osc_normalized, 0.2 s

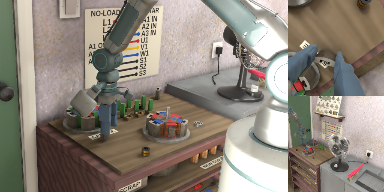R 584 76 60, -1 0 -100, -36 93 0, 47. Camera -204 929 604, 56 -75 -34, -79 -61 6

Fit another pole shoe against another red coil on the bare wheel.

[-0.079, -0.074, 0.134, 0.001, -0.012, -0.134, 0.17]
